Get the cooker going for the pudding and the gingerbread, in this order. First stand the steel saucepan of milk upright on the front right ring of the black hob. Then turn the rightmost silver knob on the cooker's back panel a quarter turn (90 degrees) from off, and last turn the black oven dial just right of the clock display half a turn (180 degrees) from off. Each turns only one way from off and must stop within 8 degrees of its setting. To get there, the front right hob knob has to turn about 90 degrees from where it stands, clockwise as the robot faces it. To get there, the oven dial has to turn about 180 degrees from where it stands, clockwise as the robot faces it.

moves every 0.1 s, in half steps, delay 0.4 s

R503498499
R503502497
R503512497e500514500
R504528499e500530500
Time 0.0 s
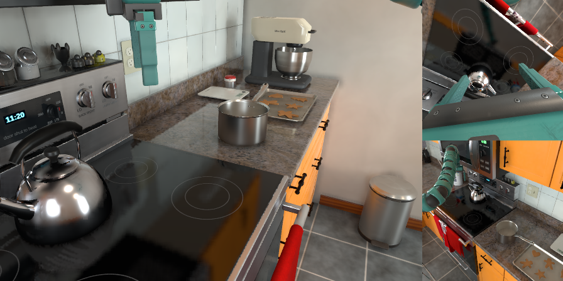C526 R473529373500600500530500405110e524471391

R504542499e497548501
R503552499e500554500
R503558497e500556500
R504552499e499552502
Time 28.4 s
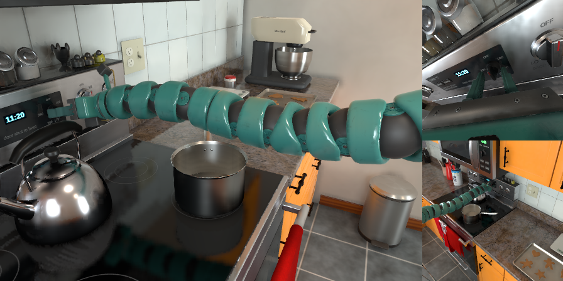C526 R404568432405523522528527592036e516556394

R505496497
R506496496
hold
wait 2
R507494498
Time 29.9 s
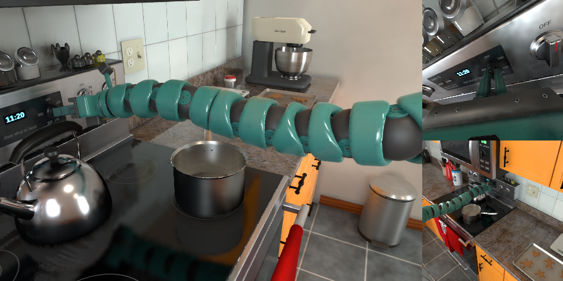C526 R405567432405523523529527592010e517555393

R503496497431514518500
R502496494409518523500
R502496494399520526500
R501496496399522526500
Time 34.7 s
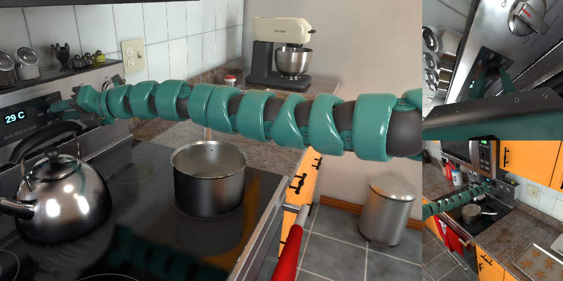C526 R405567432405521523530583547032e516549391

R502496494468506502500
R501496496481502500500
hold
hold
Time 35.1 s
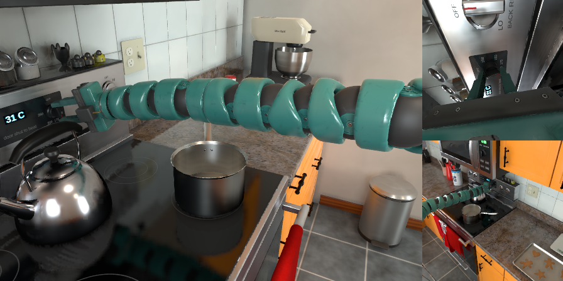C526 R405567432405521523521598497033e515544389

R501496496497500497513
hold
hold
hold
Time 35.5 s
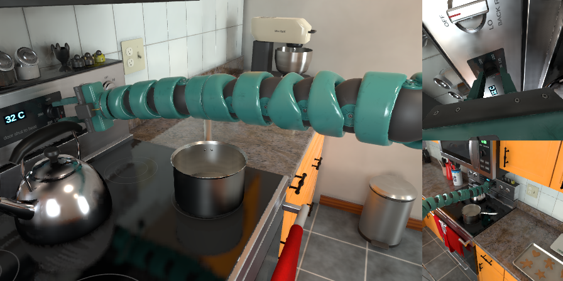C526 R405567432405521523519597488033e514543389

hold
hold
Re500508506
R505498497
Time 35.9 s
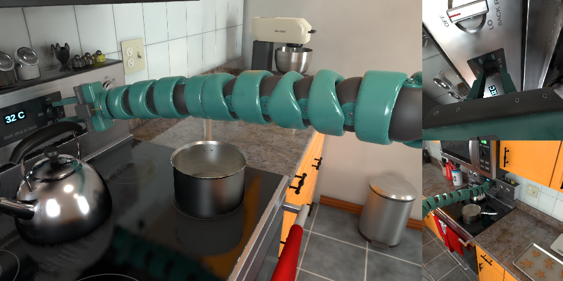C526 R405567432405522523519597488044e514542389

Re503526503
Re504534506
Re506534508
Re501532509
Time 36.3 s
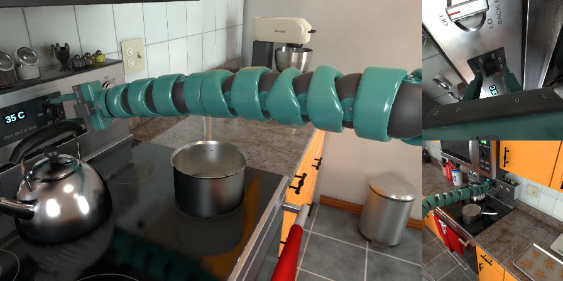C526 R405567432405523523520597487046e514542389

R501496496e502534513
Re508532515
Re505532518
Re507530517
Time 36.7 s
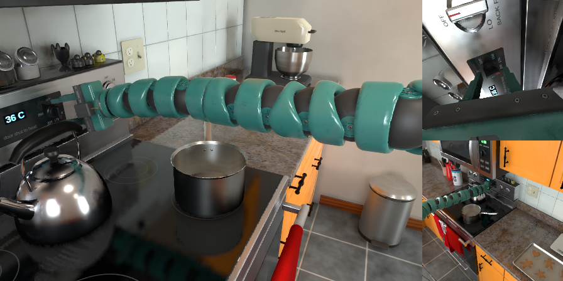C526 R405567432406523523521597486046e515548390

R509492497
R527492494499498502500e523530514
R544484489501496503500e540538519
R561476494503492505500e561544539
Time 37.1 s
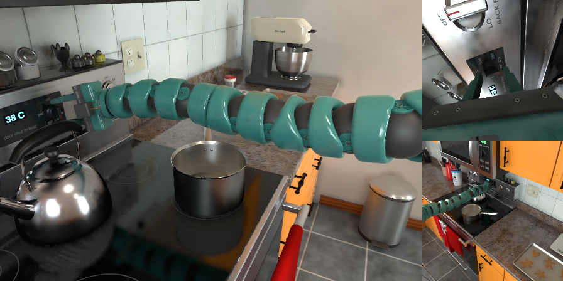C526 R405567432406524523521597486046e517554392

R568470497506488508500e571542554
R573466500510480509500
R577462502513474513500
R566466504511476512500
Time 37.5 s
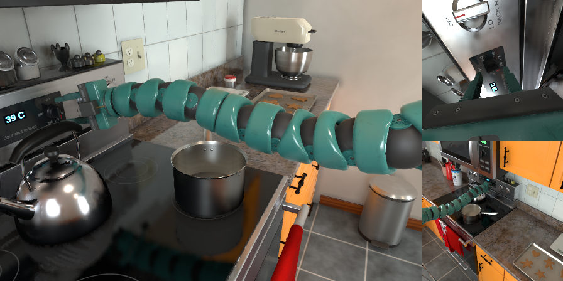C526 R411565431405522522520597487046e526561396

R547476503508484509500
R525486502504490506500
R511492499
hold
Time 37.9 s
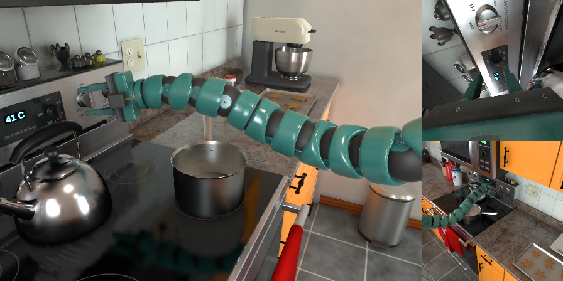C526 R426558432402514510514599496046e542568412

R504496499
hold
hold
R503498499
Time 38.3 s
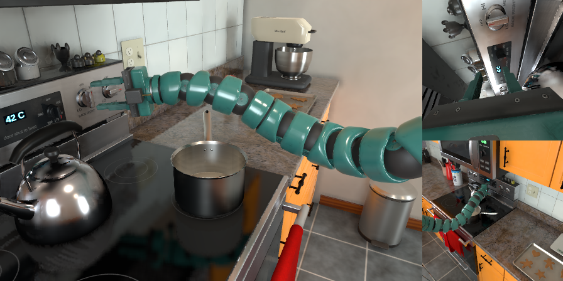C526 R430556432401511505511599500046e544570416

hold
hold
hold
hold
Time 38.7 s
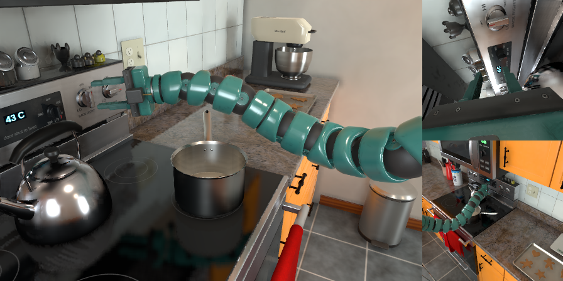C526 R430556432401511504511599500046e545570416

hold
hold
hold
hold
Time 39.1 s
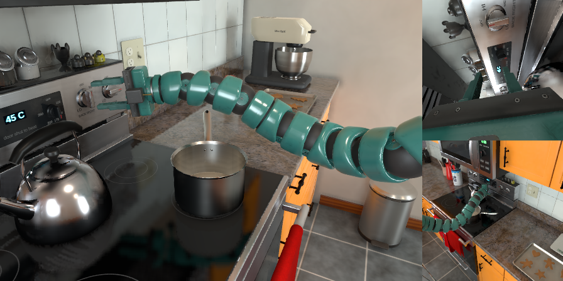C526 R430556432401511504511599500046e544570416

hold
hold
hold
hold
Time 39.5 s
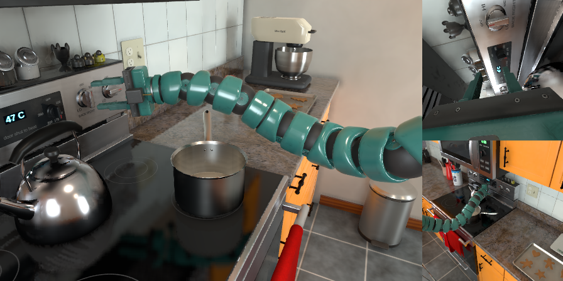C526 R430556432401511504511599500046e544570416

hold
hold
hold
hold
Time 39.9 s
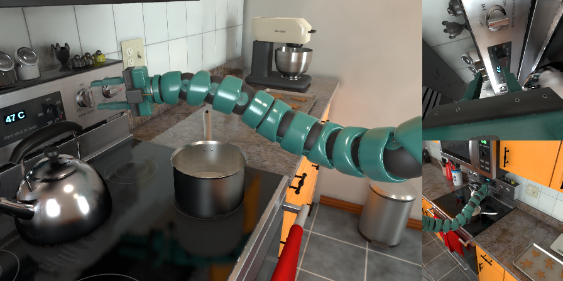C526 R430556432401511504511599500046e544570416

done
